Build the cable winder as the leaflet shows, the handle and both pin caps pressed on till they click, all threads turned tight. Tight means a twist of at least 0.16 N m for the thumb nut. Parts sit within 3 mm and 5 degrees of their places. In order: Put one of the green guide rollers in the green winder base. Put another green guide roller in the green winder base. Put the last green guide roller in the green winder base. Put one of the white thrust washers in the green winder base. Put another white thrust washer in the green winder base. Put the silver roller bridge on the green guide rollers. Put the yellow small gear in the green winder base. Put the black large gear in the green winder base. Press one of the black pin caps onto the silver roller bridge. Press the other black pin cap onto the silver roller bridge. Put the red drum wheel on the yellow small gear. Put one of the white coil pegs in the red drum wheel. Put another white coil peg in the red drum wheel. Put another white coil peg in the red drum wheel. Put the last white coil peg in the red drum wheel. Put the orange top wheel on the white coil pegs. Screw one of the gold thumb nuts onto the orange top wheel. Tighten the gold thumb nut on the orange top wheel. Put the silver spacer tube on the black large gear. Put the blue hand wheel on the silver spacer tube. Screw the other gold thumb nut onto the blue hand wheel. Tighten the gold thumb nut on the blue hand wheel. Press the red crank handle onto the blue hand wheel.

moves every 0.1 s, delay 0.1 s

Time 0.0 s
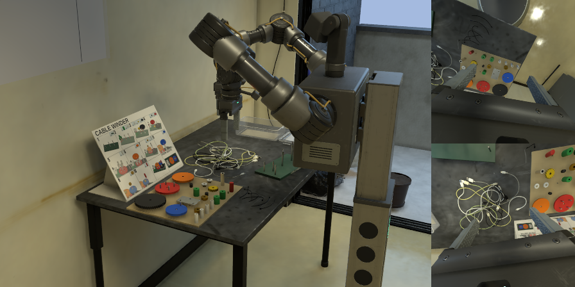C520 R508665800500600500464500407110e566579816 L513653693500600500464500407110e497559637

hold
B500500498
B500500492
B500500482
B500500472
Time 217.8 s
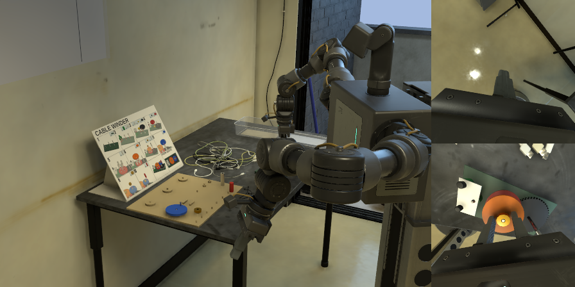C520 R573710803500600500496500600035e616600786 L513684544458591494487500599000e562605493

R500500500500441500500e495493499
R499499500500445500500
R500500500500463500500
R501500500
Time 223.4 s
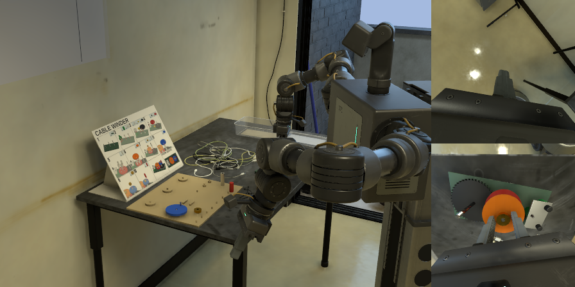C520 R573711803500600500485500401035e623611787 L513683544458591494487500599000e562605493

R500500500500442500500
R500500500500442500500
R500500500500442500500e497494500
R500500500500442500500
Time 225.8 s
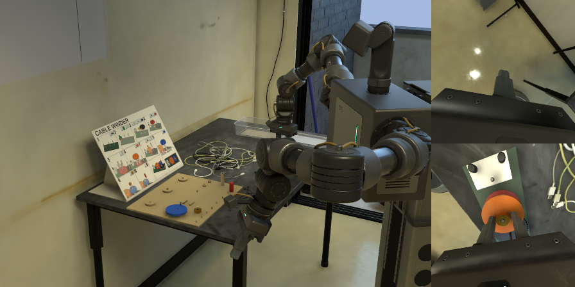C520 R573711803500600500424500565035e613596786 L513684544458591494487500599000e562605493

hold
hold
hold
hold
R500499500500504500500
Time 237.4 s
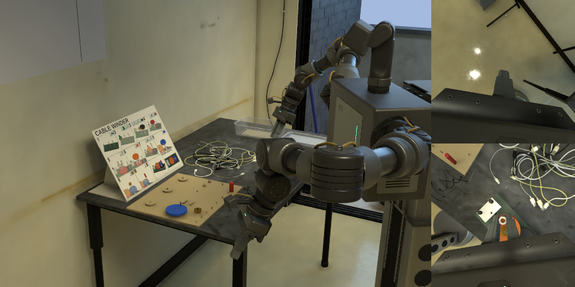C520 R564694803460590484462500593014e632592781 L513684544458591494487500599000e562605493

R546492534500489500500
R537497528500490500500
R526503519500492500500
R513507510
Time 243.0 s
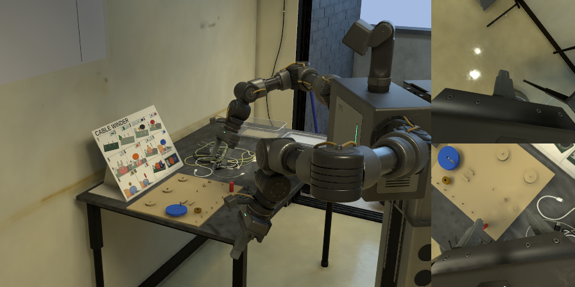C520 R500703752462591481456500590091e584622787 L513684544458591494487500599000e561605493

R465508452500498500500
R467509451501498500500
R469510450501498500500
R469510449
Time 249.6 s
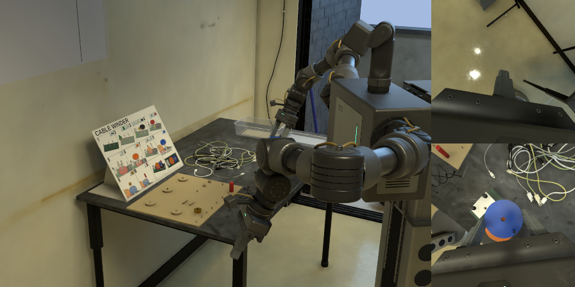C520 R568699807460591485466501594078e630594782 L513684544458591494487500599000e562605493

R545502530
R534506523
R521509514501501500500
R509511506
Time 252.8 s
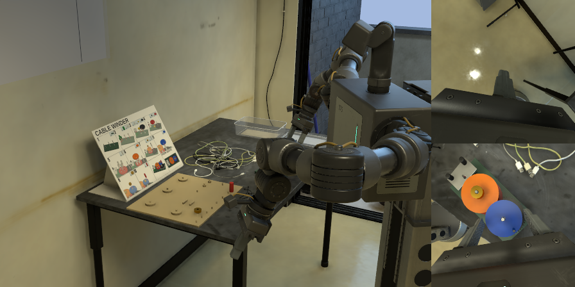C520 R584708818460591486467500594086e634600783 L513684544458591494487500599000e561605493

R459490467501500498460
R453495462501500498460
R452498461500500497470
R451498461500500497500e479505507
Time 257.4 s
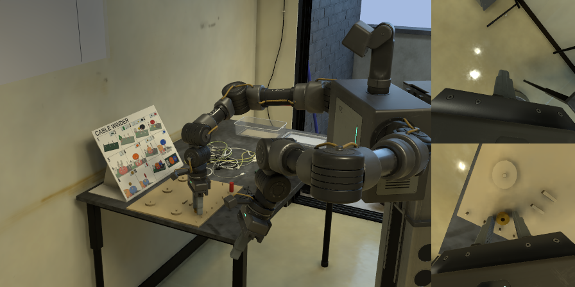C520 R484728693500600499469501595040e520632734 L513684544458591494487500599000e562605493

hold
hold
hold
hold
hold
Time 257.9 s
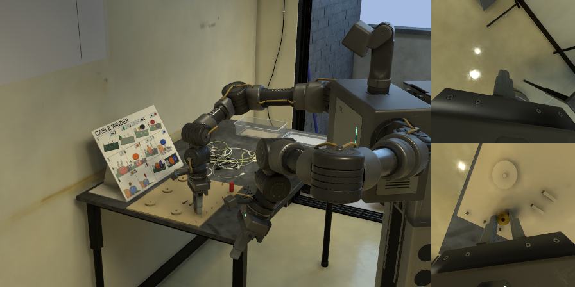C520 R484728693500600499469501595027e520632734 L513684544458591494487500599000e562605493

R500497500
R500490500
R502482505500500501500
R506475515499501502500
R512473529499501504500
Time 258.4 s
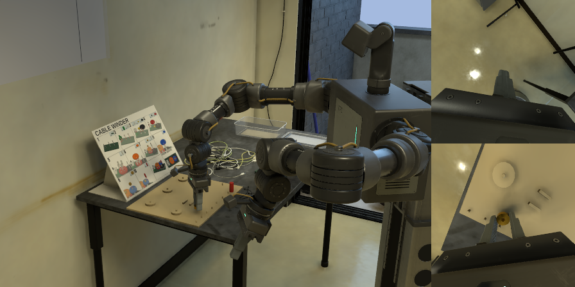C520 R485722695498600499469500595027e521629738 L513684544459591494487500599000e562605493

R517476543499501505500
R520480551498501505500
R522483555498501505500
R522483555498501506500
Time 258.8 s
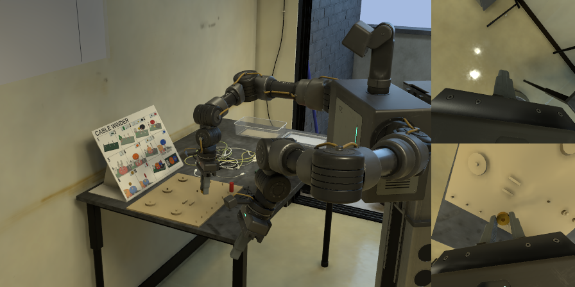C520 R490715710492600497470500595027e530625753 L513684544458591494487500599000e562605493

R522483554498502507500e552490547
R523483554498502507500
R526484554498502508500
R529487553498501508500
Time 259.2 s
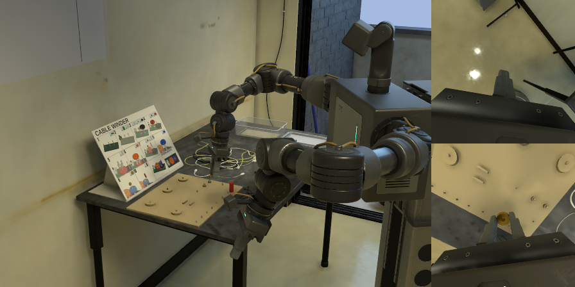C520 R499708732483598495472500596027e550621772 L513684544459591494487500599000e562605493

R531487551498501508500
R533488550498502505500
R537490549500502500500
R540492547501502496500
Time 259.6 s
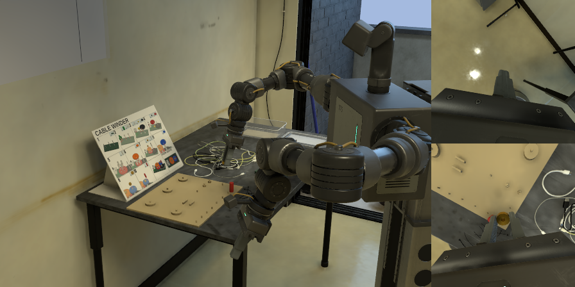C520 R511703752474596493474501597027e577621785 L513684544458591494487500599000e562605493

R542493546501501495500
R543494545501501495500
R545495544501501495500
R547496543501502495500
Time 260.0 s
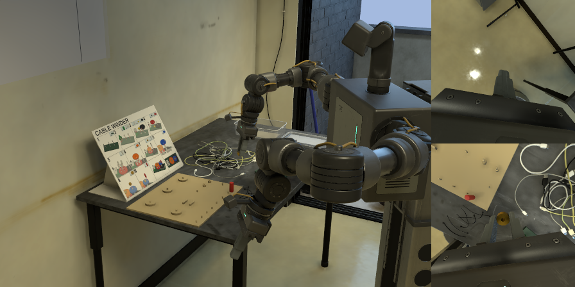C520 R527701770480598494476501597027e596621789 L513684544458591494487500599000e562605493

R548497542501502495500e541492500
R548498541501501495500e537482497
R548498540502501495500e532474496
R549498539502501495500e530474495
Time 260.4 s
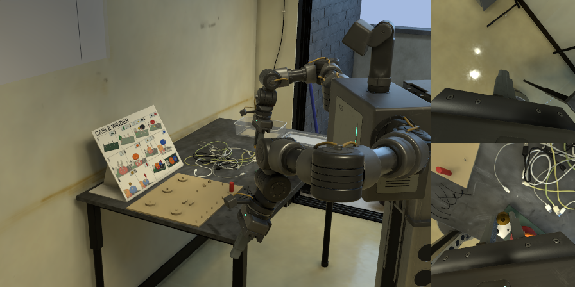C520 R546700786486599495478501597027e612618789 L513684544458591494487500599000e561605493

R549497539502502495500e527476494
R550497540501502495500e525478493
R550498539501501495500e520486494
R549497539501501495500
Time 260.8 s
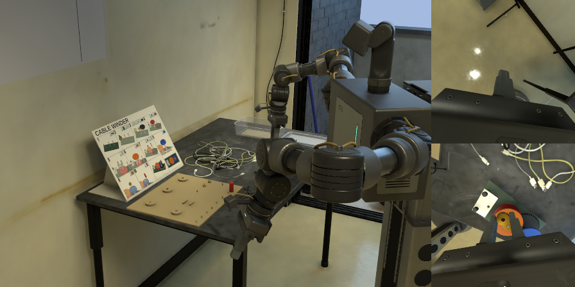C520 R564699802492600498480501598027e623609787 L513684544458591494487500599000e562605493

R548498538501501495500
R542502534501501496500
R534506527502501497500
R521508516501501498500
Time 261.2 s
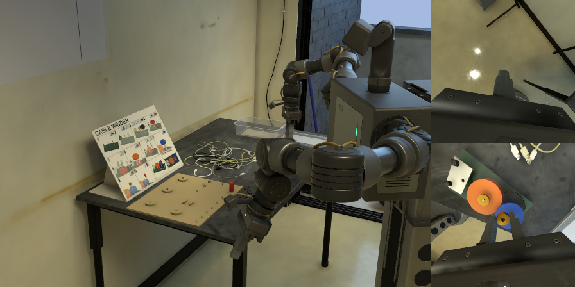C520 R582699816498600499481501598027e628604785 L513684544458591494487500599000e561605493

R510509507
R502507501500500499500
R499504500
hold
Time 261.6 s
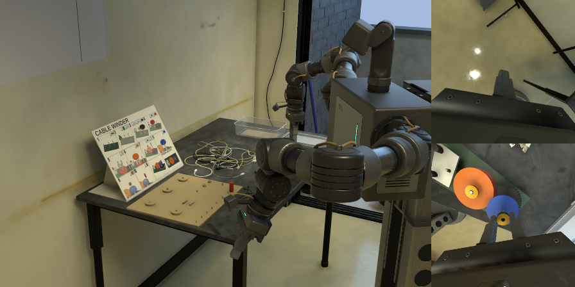C520 R586702819500600499481501598027e628605785 L513684544458591494487500599000e561605493

R500500500
hold
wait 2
R500502499
R501504499
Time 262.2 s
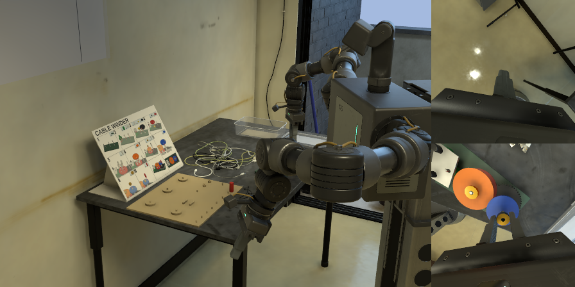C520 R585703819500600499482501598027e628605785 L513684544458591494487500599000e561605493

R501506499
R500506499
R500508500
R500510500
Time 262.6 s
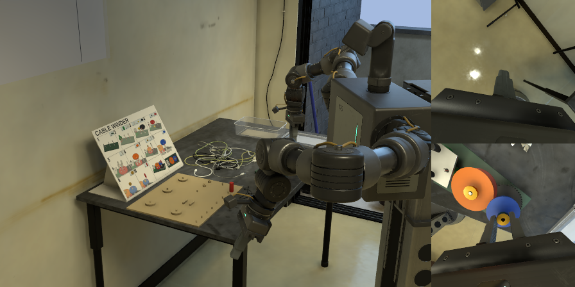C520 R585705819500600500482500598027e628606785 L513684544458591494487500599000e561605493

R501507500e499507501
hold
hold
hold
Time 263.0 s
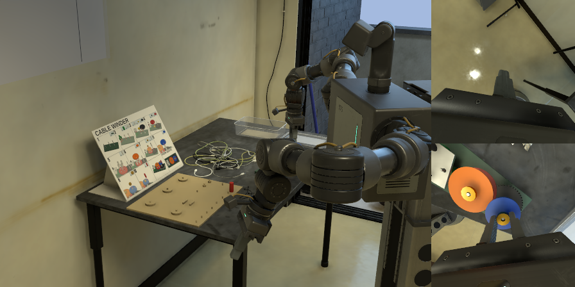C520 R585706819500600499482500598027e628607786 L513684544458591494487500599000e562605493

hold
R501502499500522500500
R501502499500543500500
R501502499500556500500e505514500
R501502499500558500500
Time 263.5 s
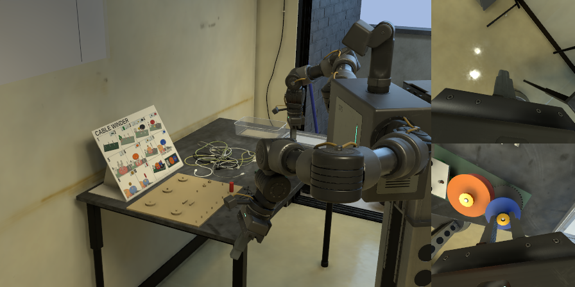C520 R585706819499600500507500600027e629609786 L513684544458591494487500599000e562605493

R501502499500558500500
R501502499500559500500e500505500
R501502499499558499500
R501502499499559499500e497501501
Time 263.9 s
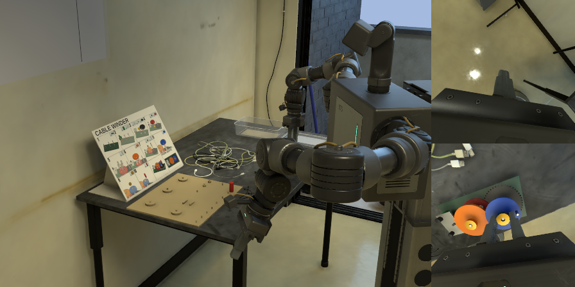C520 R585706819499600500575500567027e631612786 L513684544458591494487500599000e562605493

R500502499500559500500
R501502500500559500500e499498500
R501502500500559500500
R501502500499559500500e498497500
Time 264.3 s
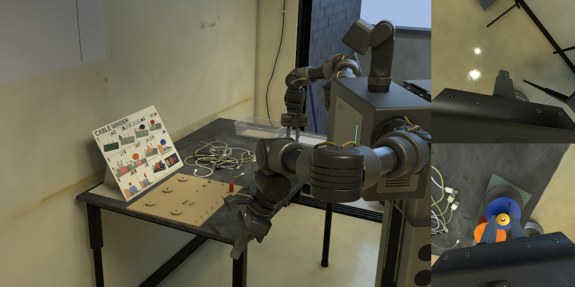C520 R585706819500600501599500485027e630613786 L513684544458591494487500599000e562605493

R500502500499559500500
R501502500500559499500e496498501
R501502500500559499500
R501502500500558500500e499499500
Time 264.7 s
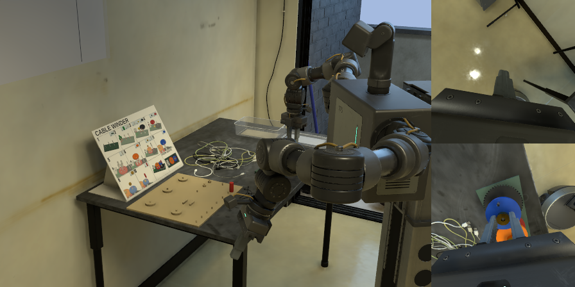C520 R585706819500600500567500426027e630613786 L513684544458591494487500599000e562605493

R501502500500559500500
R501502500500559500500e500501500
R501502500499559500500e497500501
R501502500499558500500
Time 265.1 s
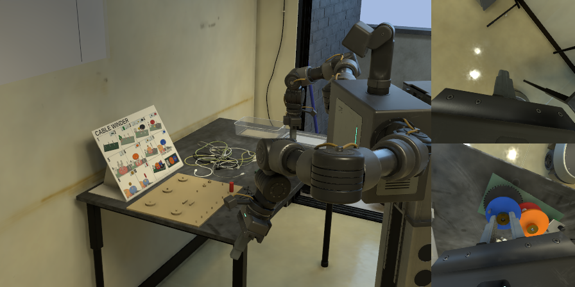C520 R585706819500600500486500401027e630613786 L513683544458591494487500599000e562605493

R501502500500558500500e499497500
R501502500500559500500
R501502500500558500500e499499500
R501501500499559500500
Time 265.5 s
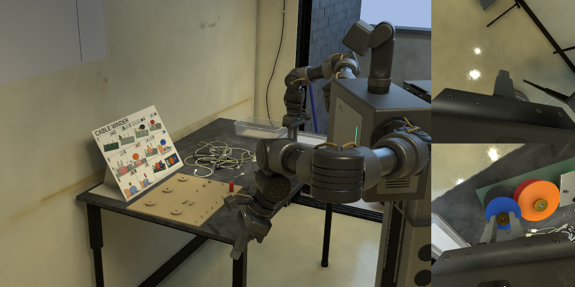C520 R585707819500600500421500439027e630613786 L513684544458591494487500599000e562605493

R501501499499558500500
R501501499500555500500
R501501499500537500500
R501501499500517500500
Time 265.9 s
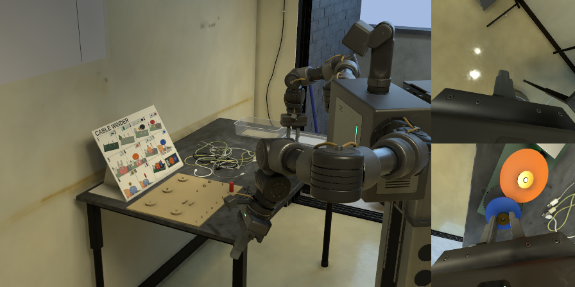C520 R585707819500600500400500501027e630614786 L513684544458591494487500599000e562605493

hold
hold
R501501499499500500510
R501501499499500500506
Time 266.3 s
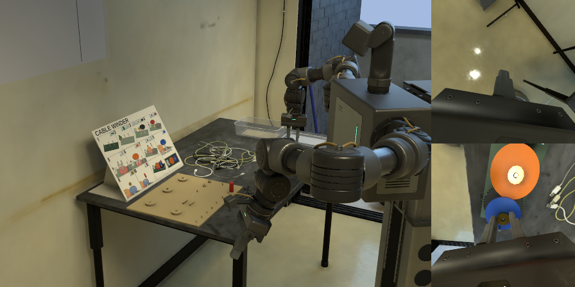C520 R585707819500600500401500515027e631615786 L513684544458591494487500599000e562605493

hold
hold
R500499500
R500493500e498491500
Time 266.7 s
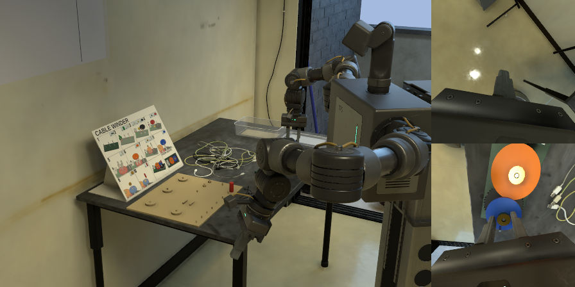C520 R586707819500600499401500515033e631615786 L513684544458591494487500599000e562605493

R500488500500497500500e500484499
R500490500500478500500e499483499
R500496499500458500500e496489500
R500499500500445500500
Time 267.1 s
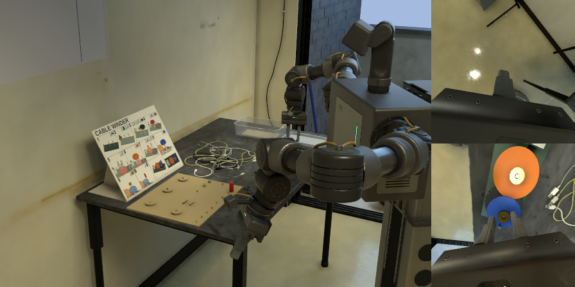C520 R586704819500600499400500498033e630610785 L513684544458591494487500599000e561605493

R500500500500442500500
R500500500500442500500
R499499500500441500500
R500500500500442500500
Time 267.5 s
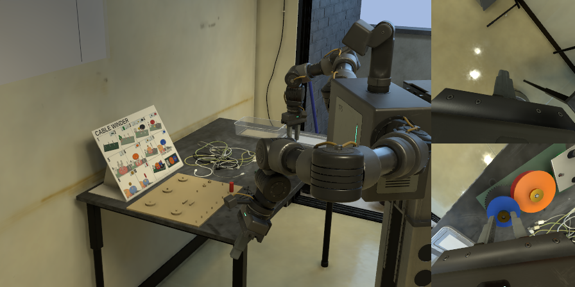C520 R586704819501600499430500429033e627605785 L513684544458591494487500599000e561605493

R500500500500441500500
R500500500500442501500
R500500500500441501500e495490499
R500500500500442500500
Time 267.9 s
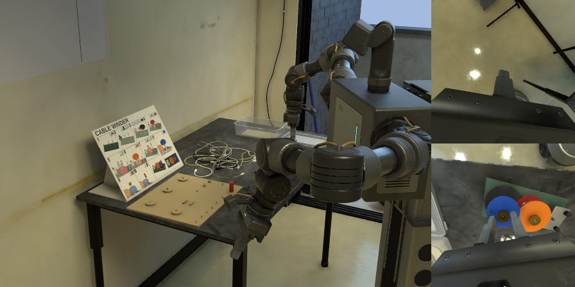C520 R586704819501600500491500400033e625601785 L513684544458591494487500599000e561605493

R500499500500442500500
R500499500500441500500
R500500500500442500500
R500500500500442500500
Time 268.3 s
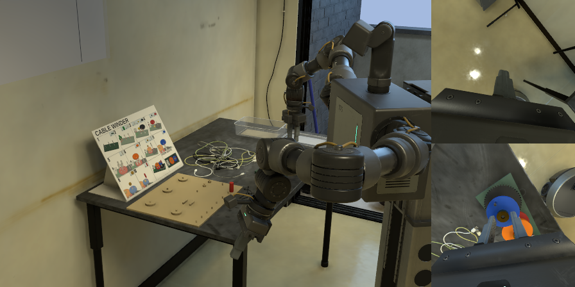C520 R586703819501600500564500423033e622596785 L513684544458591494487500599000e562605493

R500500500500441501500e493491499
R500500500500441501500
R500500500500442500500
R500500500500442500500
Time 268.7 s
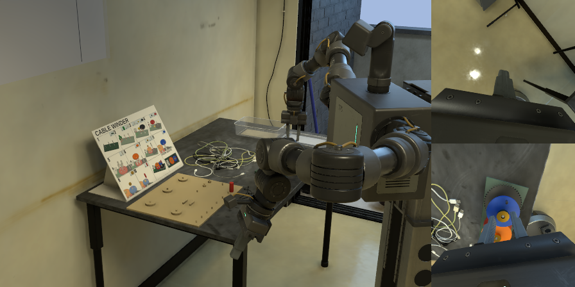C520 R586704819500600500600500492033e619592784 L513684544458591494487500599000e561605493

R500500499500442500500
R501500500500442500500
R500499500500442500500e490492498
R500499500500442501500
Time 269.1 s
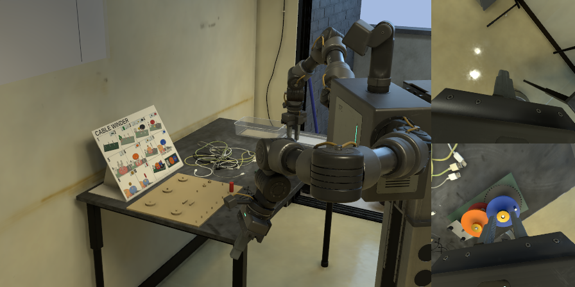C520 R586704819500600500577500564033e613588784 L513684544458591494487500599000e561605493

R500500500499442501500
R501500500500442500500
R500500500500441500500
R500499499500441500500
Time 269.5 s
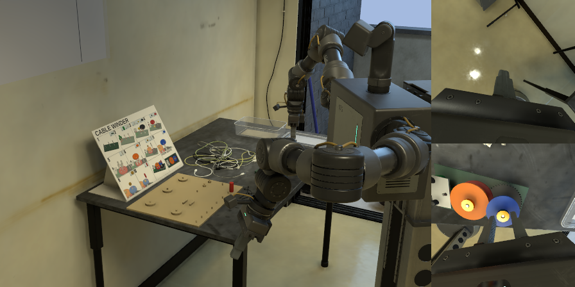C520 R586704819500600500499500600033e607585783 L513684544458591494487500599000e561605493

R500500500500445500500
R500505500500464500500
R500510500500484500500
R500510500
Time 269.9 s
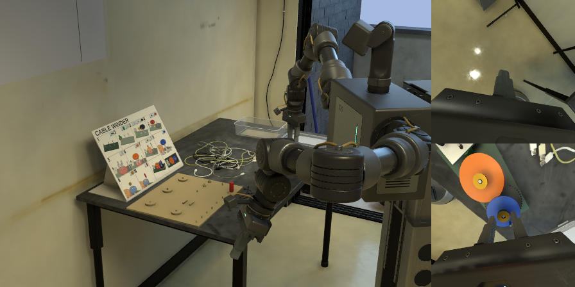C520 R586705819500600500442501581033e602585783 L513684544458591494487500599000e561605493

R500506500
R500502500
hold
R500500500500500500468
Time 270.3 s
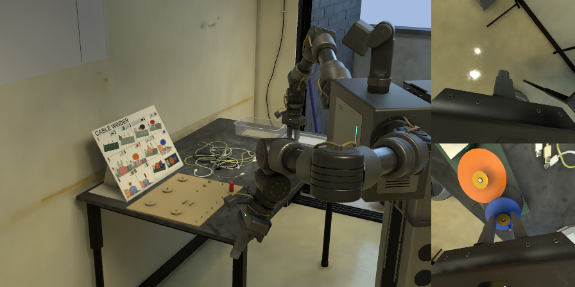C520 R586707819500600500441500581033e602586783 L513684544458591494487500599000e562605493

hold
hold
hold
hold
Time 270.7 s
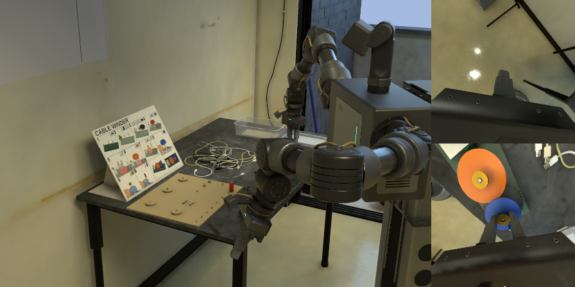C520 R585707819500600500441500581027e602586783 L513684544458591494487500599000e562605493

hold
R500500499500504500500
R500500499500522500500e510503501
R500500499500543500500
R500500499500556500500
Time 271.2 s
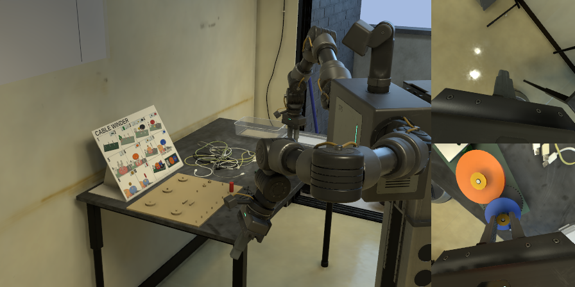C520 R585707819500600500449500586027e603586783 L513684544458591494487500599000e562605493

R501500499500559500500
R500500499500559500500
R500500500500559500500
R500500500500559500500
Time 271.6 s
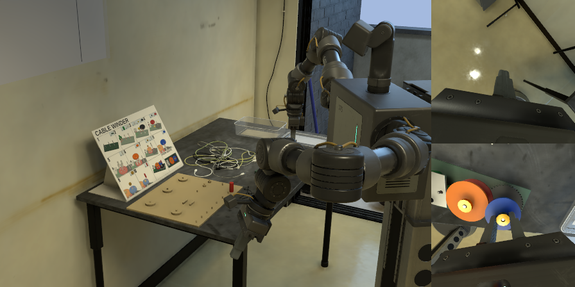C520 R585707819500600500523500597027e609588784 L513684544458591494487500599000e562605493

R500500500500560500500
R500500500500559500500e516511502
R500500500500559500500
R501500500500559500500
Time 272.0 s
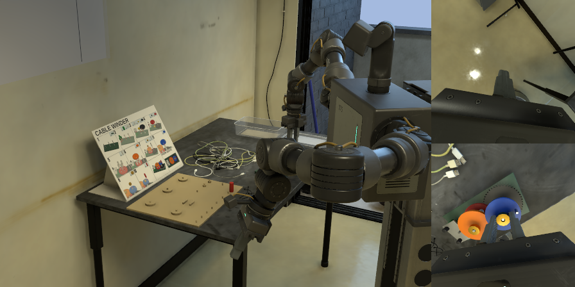C520 R585707819500600500590500543027e616593785 L513684544458591494487500599000e562605493

R501500500500559500500
R501500500500559499500
R501500500500559499500
R501500500500559499500
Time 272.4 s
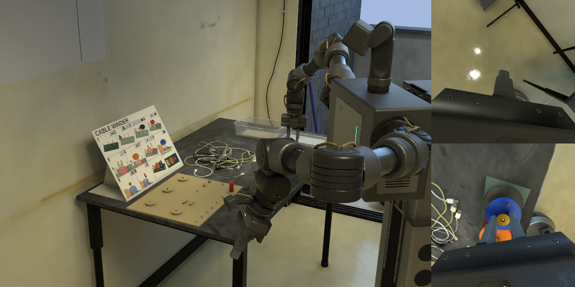C520 R585707819500600500594500465027e620596785 L513684544459591494487500599000e562605493

R501500500500559500500
R501500500500559500500e510513501
R501500500500559499500
R501500500500559499500
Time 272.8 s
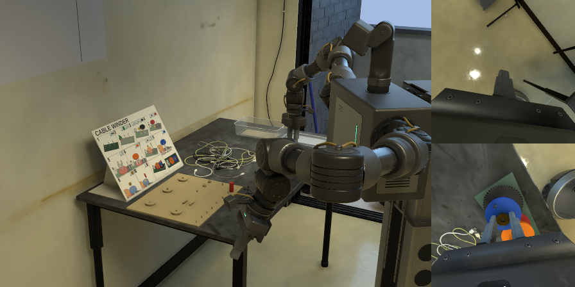C520 R585707819500600500550500413027e622599785 L513684544459591494487500599000e562605493

R501500500500559500500
R501500499500560500500
R501500499500559500500e509513500
R501500499500559500500
